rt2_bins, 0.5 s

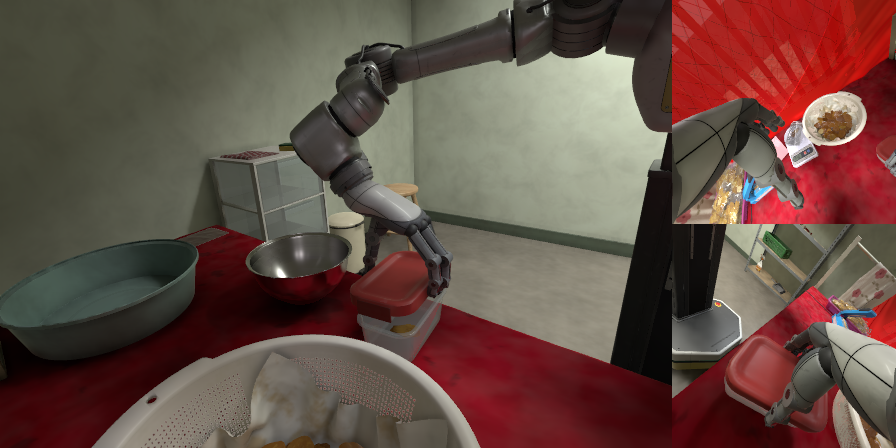R 502 -340 102, 0 3 -100, -15 99 3, 95, tips 9 -5 134, 25 107 136, 7 105 135, -11 105 132. L 552 -109 465, 0 0 -100, -100 0 0, 104, tips 9 10 133, 25 -112 135, 6 -113 135, -11 -113 131. Camera 897 -68 360, -66 -67 -34, -69 72 -9

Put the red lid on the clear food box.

0 128 128 109 138 130 128 60 128 128 128 128 128 128 128 128 128 128 128 128 128 128 128 128 128 128 0 128 128 128 128 128 128 128 128 128 128 128 128
